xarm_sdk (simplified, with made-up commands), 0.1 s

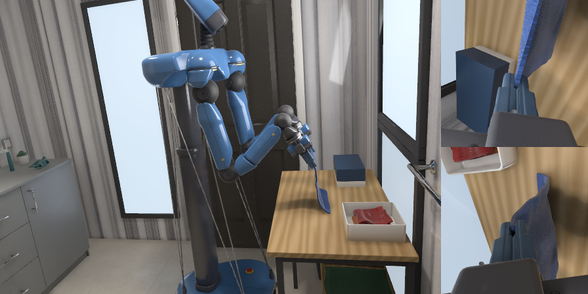R 499 -132 225, 51 5 -86, -85 -8 -52, 4. L 476 95 224, 51 5 -86, -85 -8 -51, 3. Base. Camera 639 -1604 712, -34 91 -25, 94 32 -11
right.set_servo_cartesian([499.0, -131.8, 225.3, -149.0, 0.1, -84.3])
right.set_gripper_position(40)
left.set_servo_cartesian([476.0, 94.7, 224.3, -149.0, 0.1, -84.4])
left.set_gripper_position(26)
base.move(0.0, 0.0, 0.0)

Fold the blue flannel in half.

right.set_servo_cartesian([484.4, -133.5, 211.7, -150.9, -0.2, -84.6])
right.set_gripper_position(37)
left.set_servo_cartesian([462.3, 93.2, 211.4, -150.9, 0.1, -84.4])
left.set_gripper_position(30)
base.move(0.0, 0.1, 0.0)
